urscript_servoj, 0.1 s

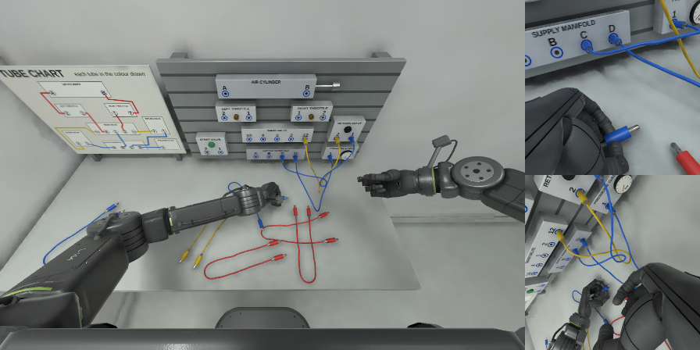R joints 64 90 -83 117 134 -37 71, 428 -243 220, 5 100 -7, 51 -9 -86, 15, tips 14 20 90, 14 58 91, 5 36 62, -8 34 55, -18 32 50. L joints 45 22 -81 91 14 -44 95, 503 -65 -1, -1 -53 -85, -100 2 0, 1, tips 15 -28 89, 15 -48 91, 5 -36 60, -8 -34 53, -18 -33 48. Torso joints 710. Base. Head 0 52. Camera 129 -2 613, 62 0 -78, 0 -100 0
servoj([1.1169, 1.5641, -1.4469, 2.0456, 2.3459, -0.6433, 1.2453]) # right
rq_move(209) # right
set_thumb([0.014, 0.020, 0.090]) # right
set_index([0.014, 0.058, 0.091]) # right
set_middle([0.005, 0.036, 0.062]) # right
set_ring([-0.008, 0.034, 0.055]) # right
set_little([-0.018, 0.032, 0.050]) # right
servoj([0.7869, 0.3874, -1.4189, 1.5870, 0.2462, -0.7738, 1.6605]) # left
rq_move(251) # left
set_thumb([0.015, -0.028, 0.089]) # left
set_index([0.015, -0.048, 0.091]) # left
set_middle([0.005, -0.036, 0.060]) # left
set_ring([-0.008, -0.034, 0.053]) # left
set_little([-0.018, -0.033, 0.048]) # left
set_torso([0.710])
set_base([0.000, 0.000, 0.0000])
set_head([-0.0010, 0.8998])

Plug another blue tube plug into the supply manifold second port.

rq_move(207) # right
set_ring([-0.009, 0.034, 0.055]) # right
set_little([-0.018, 0.032, 0.049]) # right
servoj([0.7876, 0.3883, -1.4186, 1.5894, 0.2471, -0.7753, 1.6603]) # left
rq_move(255) # left
set_thumb([0.016, -0.042, 0.083]) # left
set_index([0.018, -0.035, 0.083]) # left
set_middle([0.005, -0.036, 0.057]) # left
set_ring([-0.008, -0.034, 0.051]) # left
set_little([-0.017, -0.034, 0.047]) # left
set_base([0.000, 0.000, -0.0006])
set_head([-0.0018, 0.8973])
